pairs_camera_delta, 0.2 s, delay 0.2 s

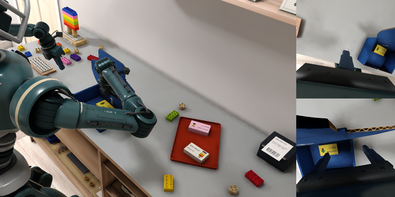R -142 11 1359, 14 65 75, 71 46 -53, 102. L -420 -154 1498, 25 71 66, 77 26 -58, 0. Base. Camera 954, 3 -79 -61

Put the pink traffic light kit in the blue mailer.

R: position x=+79 y=+49 z=-69 rotation rx=+2.5 ry=-4.0 rz=-5.5 grip=+3 | L: position x=+0 y=+0 z=+0 | base forward=+0 left=+0 turn_left=+0.0
